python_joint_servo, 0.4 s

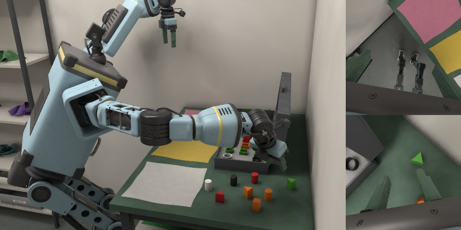R joints 135 71 -109 63 113 -60 -32, 606 -599 100, 47 17 -87, 32 -95 -1, 47. L joints 169 27 -111 73 129 -106 44, 518 193 392, 0 0 -100, 0 -100 0, 110. Torso joints 344. Base. Camera -47 -1478 718, 30 88 -37, 94 -34 -5
right.servo_j([2.353, 1.235, -1.907, 1.097, 1.971, -1.052, -0.567])
right.gripper.move(0.047)
left.servo_j([2.955, 0.466, -1.930, 1.268, 2.251, -1.844, 0.762])
left.gripper.move(0.110)
torso.move(0.344)
base.move(0.000, 0.000, 0.000)

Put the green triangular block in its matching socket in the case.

right.servo_j([2.222, 1.046, -1.852, 0.732, 2.103, -1.080, -0.761])
left.servo_j([2.957, 0.466, -1.929, 1.269, 2.252, -1.844, 0.762])
